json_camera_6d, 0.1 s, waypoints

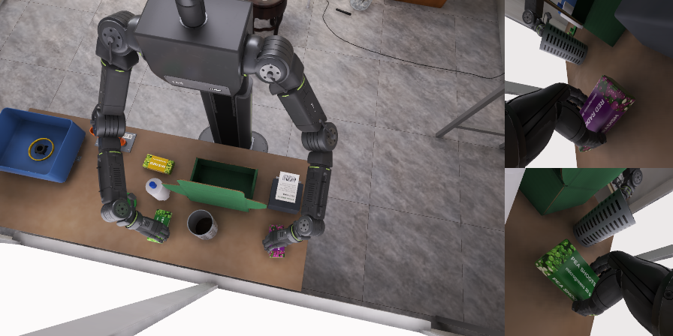R -355 239 1104, -6 52 85, 98 20 -6, 53, tips 13 7 104, 18 73 105, 3 73 105, -11 73 102, -23 69 92. L 91 286 1104, -2 63 78, 100 5 -1, 53, tips 14 -7 105, 18 -72 105, 3 -72 105, -10 -72 102, -23 -69 92. Base. Camera 1935, 1 -33 -94
{"right": {"position": [-0.355, 0.239, 1.104], "rotation": [0.195, -0.829, 0.524, 0.979, 0.195, -0.056], "gripper": 0.053, "thumb": [0.013, 0.007, 0.104], "index": [0.018, 0.073, 0.105], "middle": [0.003, 0.073, 0.105], "ring": [-0.011, 0.073, 0.102], "little": [-0.023, 0.069, 0.092]}, "left": {"position": [0.091, 0.286, 1.104], "rotation": [0.043, -0.774, 0.632, 0.999, 0.047, -0.010], "gripper": 0.053, "thumb": [0.014, -0.007, 0.105], "index": [0.018, -0.072, 0.105], "middle": [0.003, -0.072, 0.105], "ring": [-0.010, -0.072, 0.102], "little": [-0.023, -0.069, 0.092]}, "base": [0.000, 0.000, 0.000]}

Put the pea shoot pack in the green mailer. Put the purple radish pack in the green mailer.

{"right": {"position": [-0.421, 0.216, 1.095], "rotation": [0.195, -0.830, 0.522, 0.979, 0.194, -0.058], "gripper": 0.038, "thumb": [0.013, 0.020, 0.103], "index": [0.018, 0.065, 0.105], "middle": [0.003, 0.070, 0.105], "ring": [-0.010, 0.071, 0.102], "little": [-0.023, 0.069, 0.092]}, "left": {"position": [0.087, 0.281, 1.067], "rotation": [0.034, -0.775, 0.632, 0.999, 0.037, -0.009], "gripper": 0.038, "thumb": [0.013, -0.018, 0.104], "index": [0.018, -0.065, 0.105], "middle": [0.003, -0.068, 0.104], "ring": [-0.010, -0.071, 0.102], "little": [-0.023, -0.069, 0.092]}, "base": [0.000, 0.000, 0.000]}
